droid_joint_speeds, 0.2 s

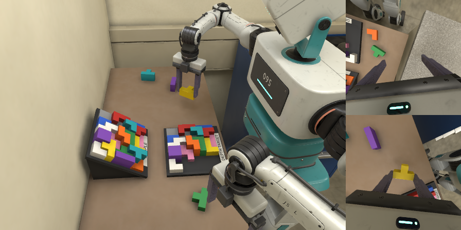R joints 80 83 -76 136 92 -94 5, 302 -319 101, 0 -1 -100, -75 66 0, 70. L joints 96 72 -85 132 98 -97 80, 329 282 139, 0 0 -100, -34 94 0, 128. Torso joints 381. Base. Camera 526 560 778, -13 -73 -67, -99 17 1

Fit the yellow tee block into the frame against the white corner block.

[0.36, -0.74, -0.35, -0.01, 0.00, -0.02, -0.58, 0.53, 0.01, 0.00, 0.01, 0.00, 0.02, -0.01, 0.00, 0.00, -0.006, 0.000, 0.000, 0.00]
